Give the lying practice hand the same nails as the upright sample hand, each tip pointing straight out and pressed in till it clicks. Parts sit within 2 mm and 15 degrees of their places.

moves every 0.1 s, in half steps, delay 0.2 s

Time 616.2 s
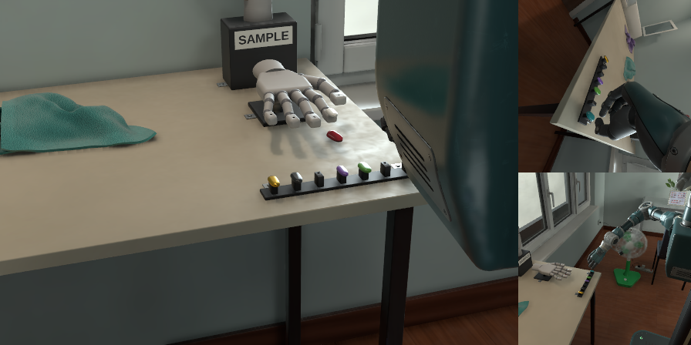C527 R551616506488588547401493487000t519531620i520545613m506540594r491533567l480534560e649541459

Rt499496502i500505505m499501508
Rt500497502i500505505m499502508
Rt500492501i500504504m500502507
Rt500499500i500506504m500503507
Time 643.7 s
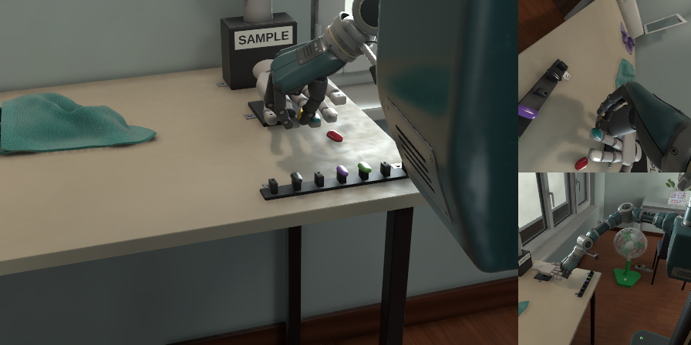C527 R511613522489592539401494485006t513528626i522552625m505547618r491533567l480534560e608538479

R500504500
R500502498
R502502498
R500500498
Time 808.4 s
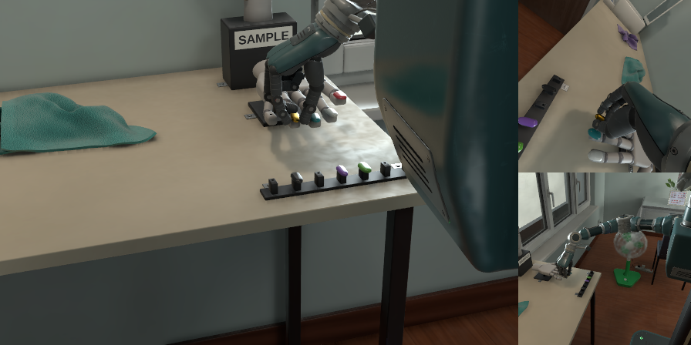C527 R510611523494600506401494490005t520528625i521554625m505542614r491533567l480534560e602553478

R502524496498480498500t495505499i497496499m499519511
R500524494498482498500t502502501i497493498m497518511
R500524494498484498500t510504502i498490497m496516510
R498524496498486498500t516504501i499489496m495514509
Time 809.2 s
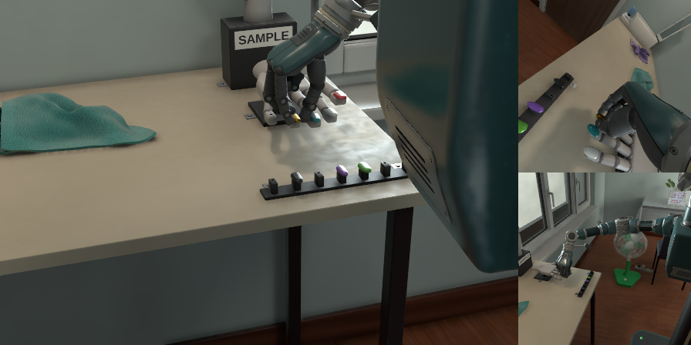C527 R511611523493600504405495470005t517531625i520554626m504547616r491533567l480534560e596555478

Rt488496500i501501498m500509508
Rt483498500i500507500m498512510
R508518496t485500499i497513501m495514510
Rt489500499i497510503m494516510
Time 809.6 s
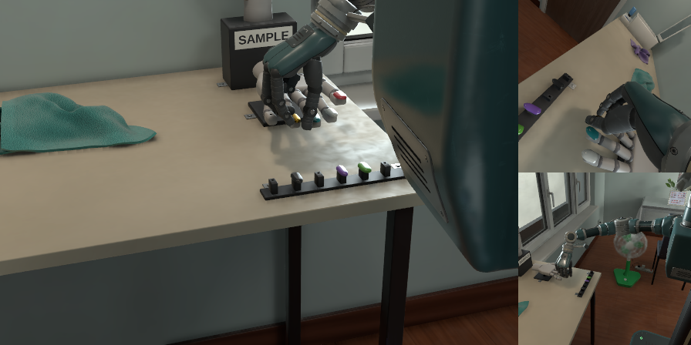C527 R510612522493600504405495470004t533527626i523549623m505543614r491533567l480534560e595555478

Rt486499498i499502502m494517510
Rt485498497i501496501
Rt483495497
Rt486491499i500497500m496513509
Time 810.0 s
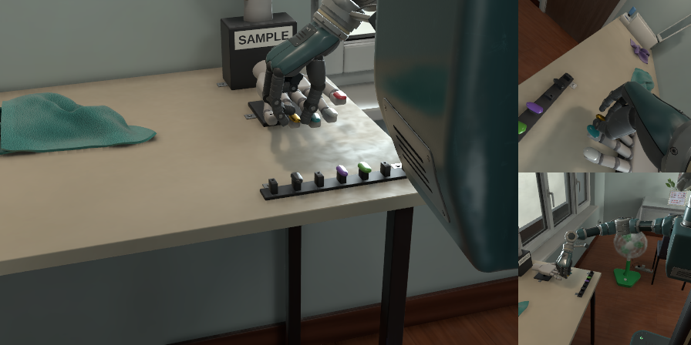C527 R511612522493600504405495470009t519530624i520561625m504546615r491533567l480534560e596555478

Rt499491502m496511508
Rt515498503m497509508
Rt527504502i500499499m498508508
Rt532508500m499508508
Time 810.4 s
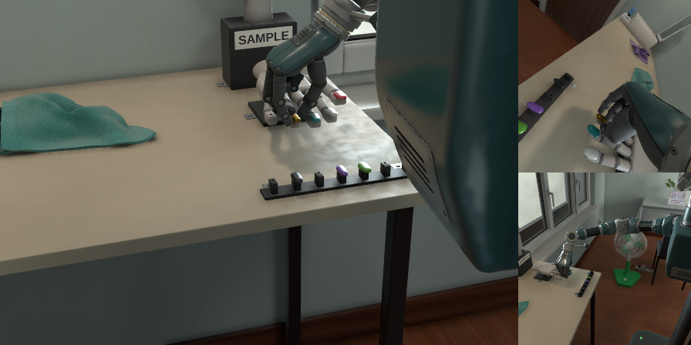C527 R511612522493600504405495470008t505528621i521556625m504546615r491533567l480534560e596555478

Rt531511497m499508508
R504518496t519508497
R504508496t490496502m498509508e502496500
R506496496t478491504m497510508
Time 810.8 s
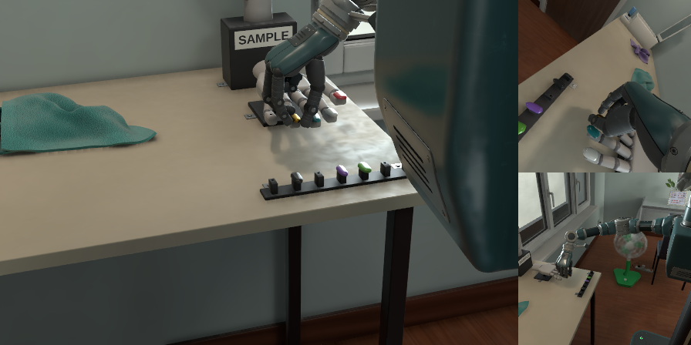C527 R510612523493600504405495470000t537535623i521555624m504545615r491533567l480534560e596555478

R504486496t478491503m496510508
R502476494502500500500t488495500m496509507
R503468488508504502500t494497500m499501501
R513468473516508505500i500502501m503494495
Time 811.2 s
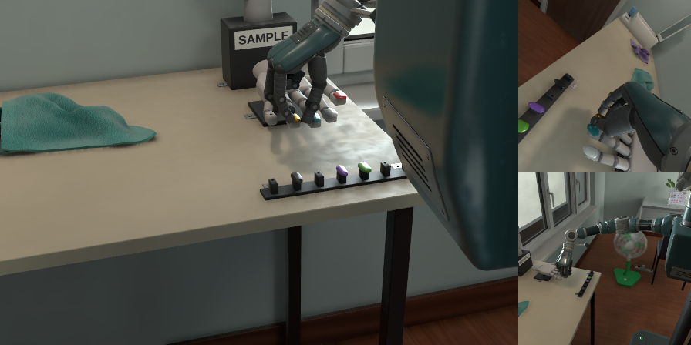C527 R511610522494600503405495470008t523530625i521555624m502551621r491533567l480534560e597553478

R530482452522510507500m504492494
R541496436526512507500e601480483
R541512432526512507500i500501501e593482477
R535522434524510507500i500501500e575488476
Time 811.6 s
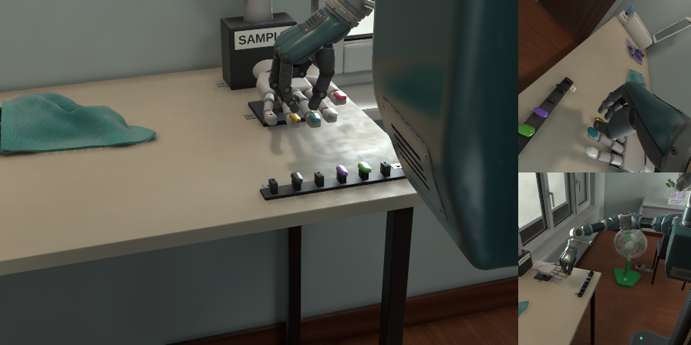C527 R515605517491599515403495474011t518527625i521557625m504549620r491533567l480534560e610550477

R529530442522510507500
R526532451518508507500
R522532459516508505500
R516530469514508505500
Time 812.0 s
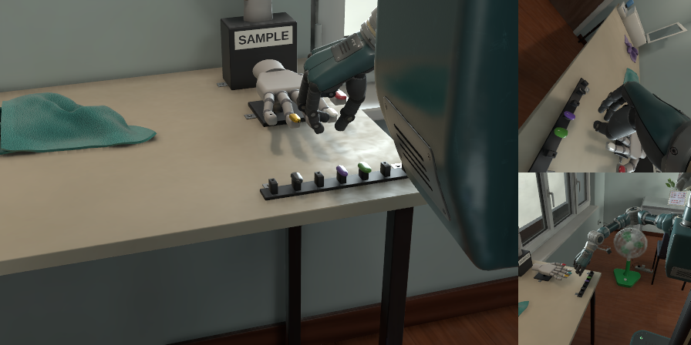C527 R523609505489593534402494482011t517527625i521558625m505547618r491533567l480534560e628547472

R509528480512506503500
R503522490510504501500
R500512496
hold
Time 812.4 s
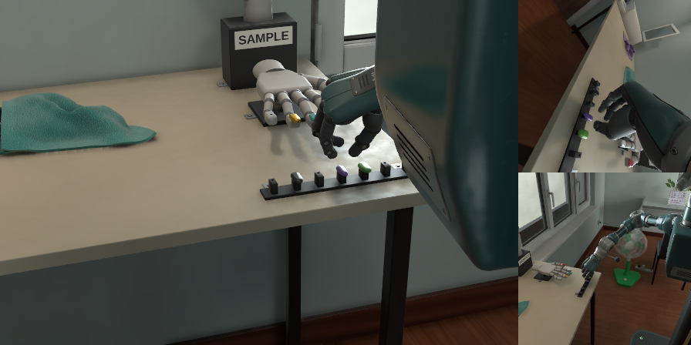C527 R527615498487589544401492486011t517527625i521558625m505547618r491533567l480534560e634554468

R498500498
hold
R498504498
R498514496
R500522494
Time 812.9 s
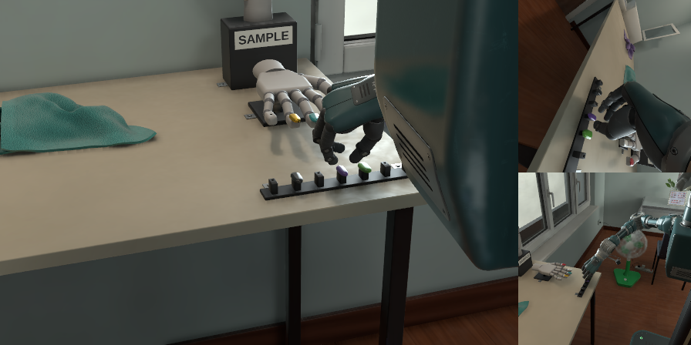C527 R527617498487588546401492487011t517527625i521558625m505547618r491533567l480534560e635556467

R500522494
R500516496
R498508496
hold
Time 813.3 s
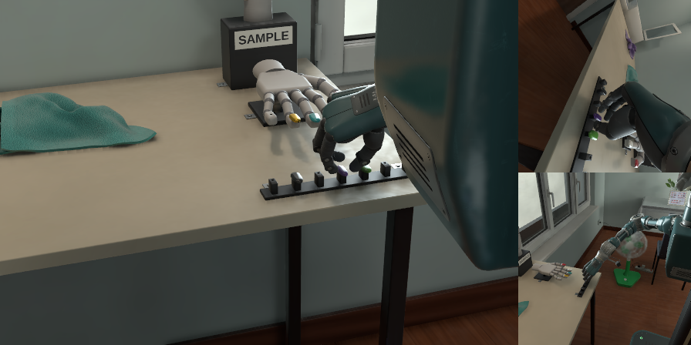C527 R527621498487588546401492487011t517527625i521558625m505547618r491533567l480534560e634559466

hold
hold
R500498498
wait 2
R498498498
hold
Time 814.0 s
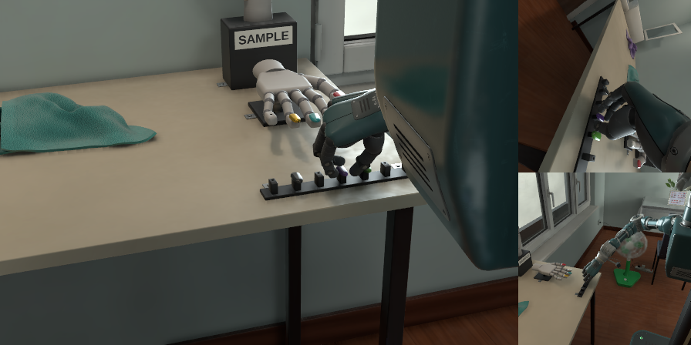C527 R527622497487588546401492487011t517527625i521558625m505547618r491533567l480534560e634559466

Rt500504499i500496500
hold
Rt500504500
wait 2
Rt500503500i501499500
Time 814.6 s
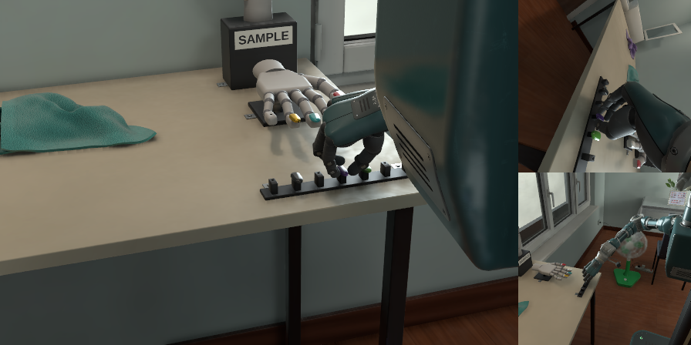C527 R527621497487588546401492487006t518530624i521555625m505547618r491533567l480534560e634559466

Rt500504499
Ri501498500
Rt500504498i500497499
Rt500503498i499497499
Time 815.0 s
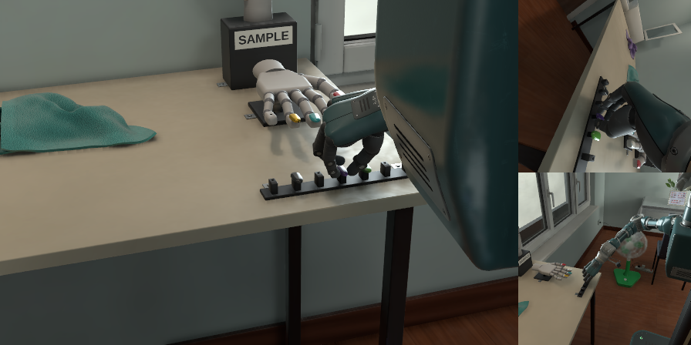C527 R527621497487588546401492487005t518531625i522555626m505547618r491533567l480534560e634559466

Rt500502498i498496498
hold
hold
hold
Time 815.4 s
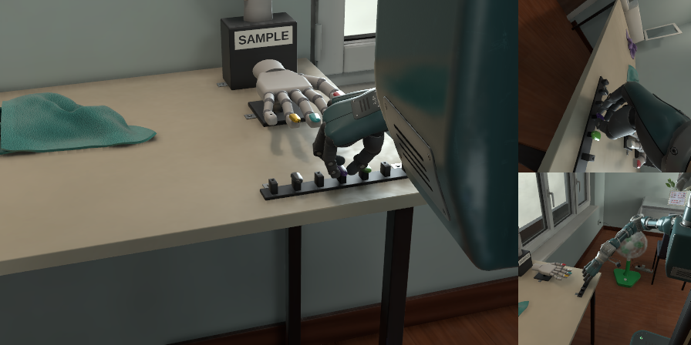C527 R527621497487588546401492487004t517532624i521554626m505547618r491533567l480534560e634559466

R500498498
R500496498
R500494498
hold
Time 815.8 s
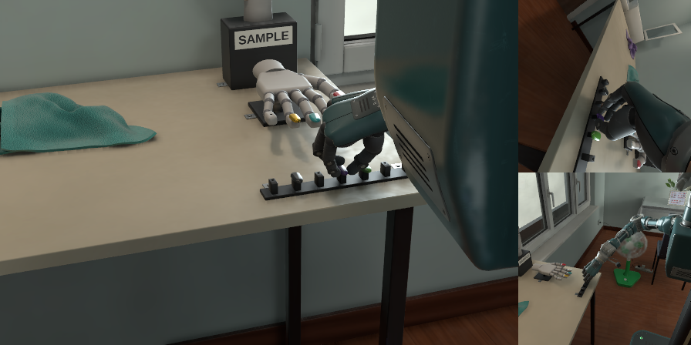C527 R527621497487588546401492487005t517531623i520554625m505547618r491533567l480534560e634559466

hold
hold
R498498498
R498494496
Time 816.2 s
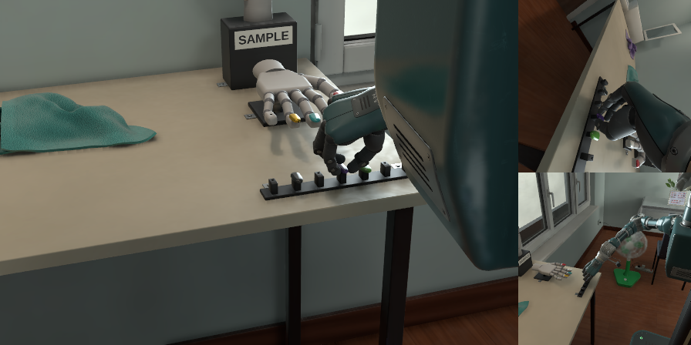C527 R527621497487588546401492487005t517531623i520554625m505547618r491533567l480534560e634559466

R498490496
R498488498
R498482498
R496474500
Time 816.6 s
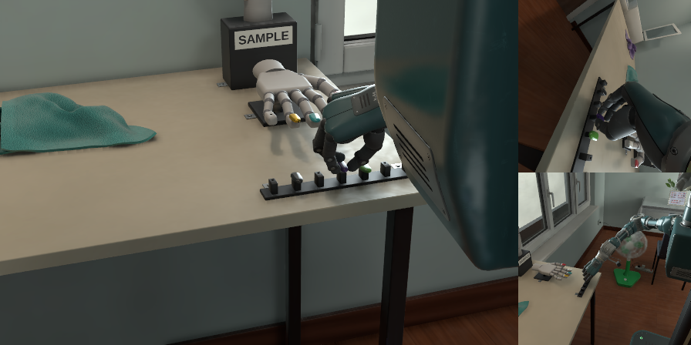C527 R527620497487588546401492487005t517531623i520554625m505547618r491533567l480534560e635558466

R491460510494500500500e491458516
R481450523486500499500e481444525
R464450544478500499500
R449456559474500499500
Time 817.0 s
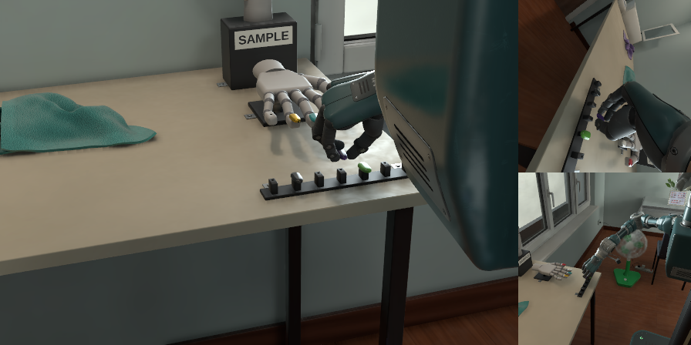C527 R526614498487589544401492487005t517531623i520554625m505547618r491533567l480534560e634554468

R439466567474502499500
R439478567476502499500
R445488561478500499500
R453494552480500501500
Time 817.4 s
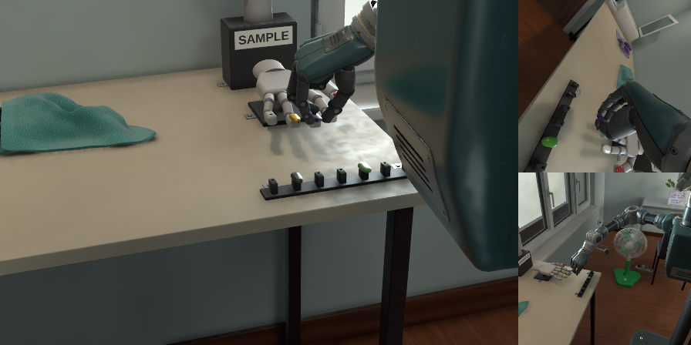C527 R517605510488595528401491489005t517531623i520554625m505547618r491533567l480534560e621545475

R460498544484502501500
R468502536486502499500
R475504525490500499500
R485508515494500500500
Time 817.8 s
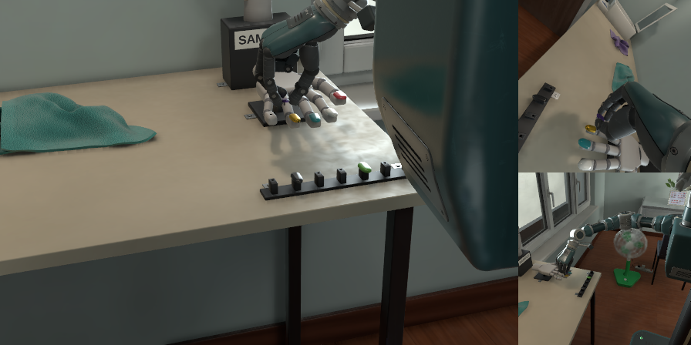C527 R507603521488598515401489491005t517531623i520554625m505547618r491533567l480534560e605549478

R494506506
R498502500
R498498498500500500500
hold
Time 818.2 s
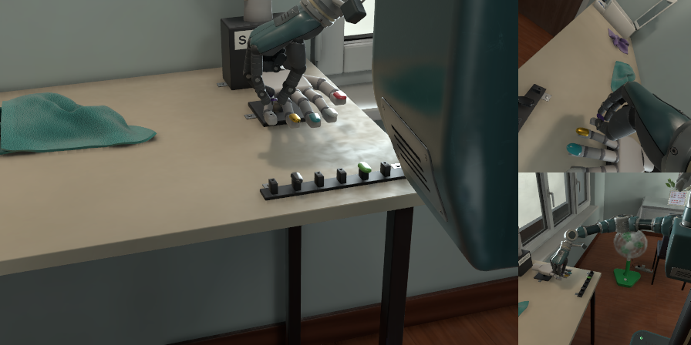C527 R503605526488599507401489492005t517531623i520554625m505547618r491533567l480534560e597551479

hold
R500508498512494505500
R498518496523486511500
R502520494525480513500
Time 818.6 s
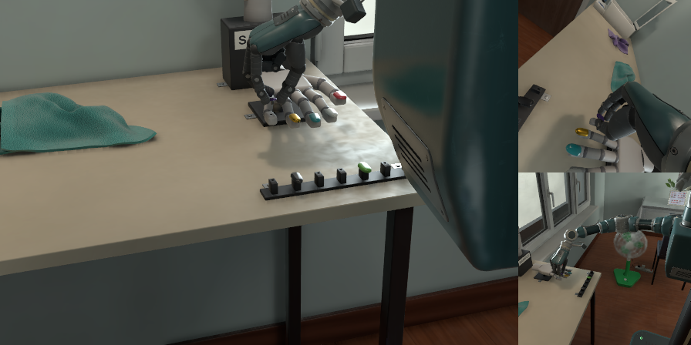C527 R503605526488599507401489492005t517531623i520554625m505547618r491533567l480534560e596551479

R502514492523480513500e520524493
R502510494506488506500
R498506498490496499500
R496504500484500493500
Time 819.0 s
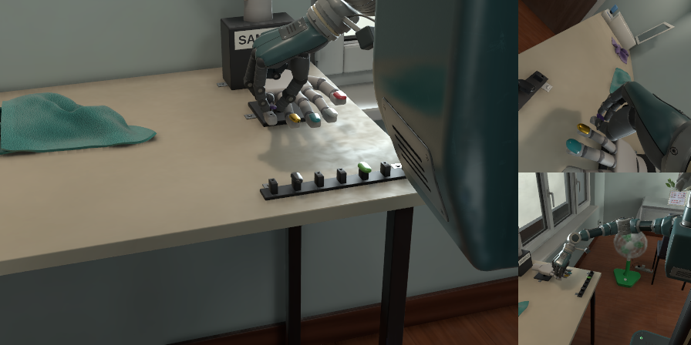C527 R503608526478595522404483477005t517531623i520554625m505547618r491533567l480534560e601557477

R498504498484502493500
R500504498488502495500t501500502i501501501
R500504498492500496500t501501503i502501501m500500501
hold
